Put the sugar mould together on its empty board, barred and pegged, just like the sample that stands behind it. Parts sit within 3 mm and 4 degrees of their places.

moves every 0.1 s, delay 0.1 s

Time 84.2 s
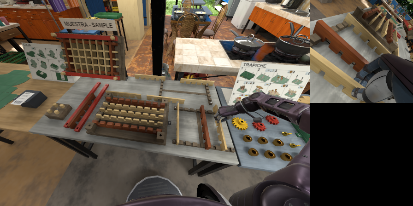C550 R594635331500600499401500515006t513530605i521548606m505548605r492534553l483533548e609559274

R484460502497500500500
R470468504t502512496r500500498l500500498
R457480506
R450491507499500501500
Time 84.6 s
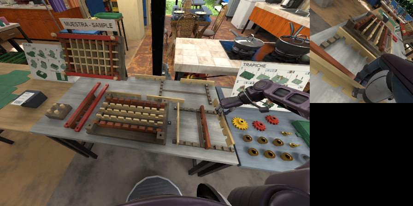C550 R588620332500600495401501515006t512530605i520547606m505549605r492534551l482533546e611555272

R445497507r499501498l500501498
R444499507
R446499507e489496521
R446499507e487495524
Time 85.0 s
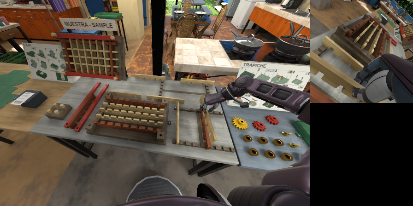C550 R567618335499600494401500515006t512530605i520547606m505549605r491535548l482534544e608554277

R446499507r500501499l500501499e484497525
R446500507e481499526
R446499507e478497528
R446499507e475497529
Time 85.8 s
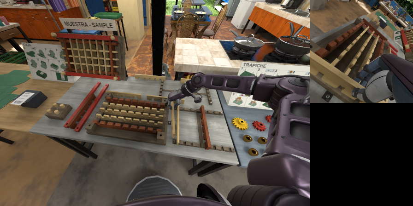C550 R522618342499600494401500515006t512530605i520547606m505549605r491536547l482535543e590551300

R447500506e462498524
R448500506e460498522
R459507505t503512496m499494497
R473512503
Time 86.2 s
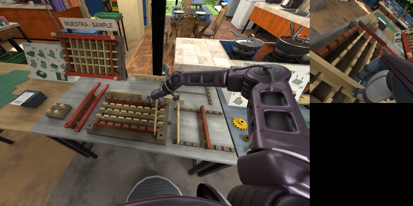C550 R500618345499600494401500515005t512530605i520547606m505549605r491536547l482535543e573550310

R488510500
R496504499
hold
hold
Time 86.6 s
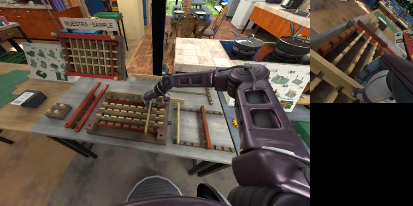C550 R493622346499600494401500515006t512530605i520547606m505548605r491536547l482535543e567552313

R499503501499502499500
R499507502497504499500
R499512502496503500500
R500515501497501500500
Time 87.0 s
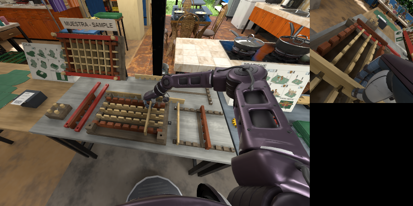C550 R493624346499600491402501518006t512530605i520547606m505548605r491536547l482535543e566554313

R500515500498500500500
R499512499
R499507499
hold
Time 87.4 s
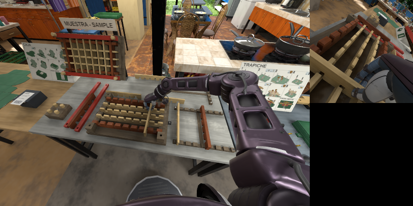C550 R493629347499599488402501518006t513530605i520547606m505548605r491536547l482535543e565558313

hold
R499504499
R499508498
R499511498501500499500
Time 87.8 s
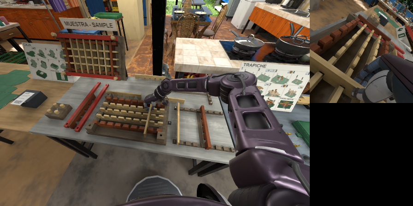C550 R493630347499599489402501518006t513529605i520547606m505548605r491536547l482535543e565559314

R499511498
R499507498501500500500
R499502498501500500500
hold
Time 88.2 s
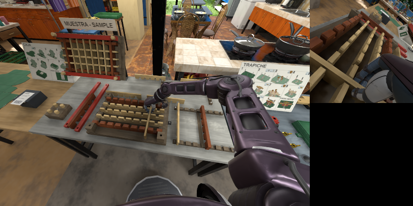C550 R493635346500599490402501518006t513529605i520547606m505548605r491536547l482535543e564562313

hold
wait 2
R500500499
hold
hold
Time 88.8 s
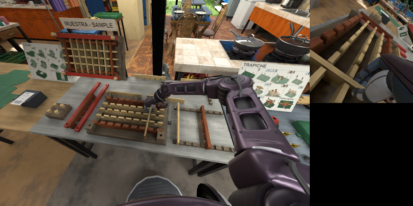C550 R493635346500600490402502518005t513529605i520547606m505548605r491536547l482535543e564561313

hold
R500501499t501506498i499496499m500498499
R500502498t499500500i500499500m500499500
R499501499t500498500i500502500m500502500
R499498499t500496500i500504500m500504500
R500486499t501491500i500511500m500511500r500500501l500500501e503488500
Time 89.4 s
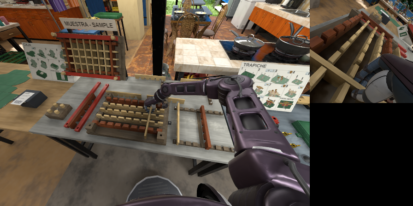C550 R493635346500600490402502518009t512527605i520548606m505549605r491536547l482535543e564562313

R503474498i500510499m500509500r500499504l501498502e506479500
R518472496501500500500t500495499m500505500r500499503l500498504
R536479493501499500500i500502499r500499505l500499503
R550489491502499500500r500499504l500500502
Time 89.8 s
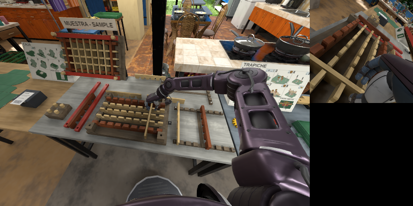C550 R499626345500600491402502518026t513520605i520558605m505558605r492535550l482533546e569555312

R555497490502499500500r500499504l500501503e544498475
R557501489e542501472
R556501490501499500500t500500501r500500502l500500501e539502470
R557501490502499499500l500500501
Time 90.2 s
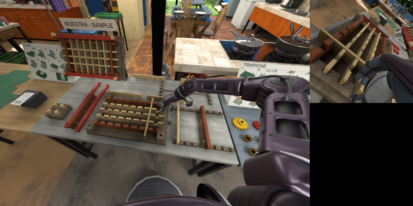C550 R525625341499600494401500517025t512520604i520558605m505558605r492534555l482534549e590554299

R557501490502499499500
R557501490502499500500l501500501
R556501490
R556501490501499499500e521500470
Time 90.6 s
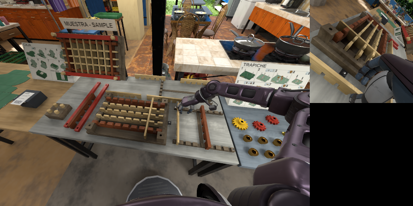C550 R546625338499600497401500516025t512520605i520558605m505558605r492534556l482533549e600556289

R556501490502499499500l500499501e517499474
R553504491
R548510492502500500500
R532518495
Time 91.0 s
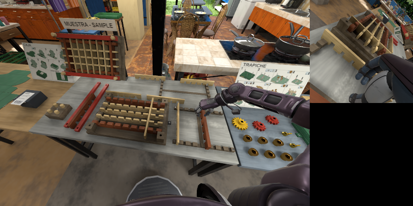C550 R568627334499600499401500515025t512520605i520558605m505558605r492534556l482533550e608556277

R515523498
R503517499
hold
R499500499500500499500
